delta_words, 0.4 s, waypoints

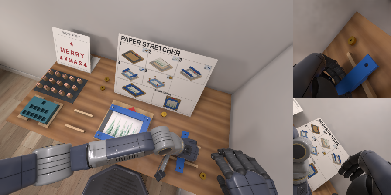R 187 368 6, 8 87 49, -21 -47 86, 41, tips 15 19 124, 20 75 125, 4 75 126, -12 74 121, -27 77 109. L 179 636 76, 7 97 21, -95 0 32, 26, tips 15 -26 124, 21 -67 125, 4 -67 125, -13 -63 121, -28 -64 109. Base. Camera 1470, 3 88 47, 100 -4 0

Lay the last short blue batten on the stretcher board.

R right 0 tipaway 0 open 1t500499500i500499500r500500500l500500500 L up 40 away 1 close 15t501489497i500507498m501503499r500501500l500500500 B500500500
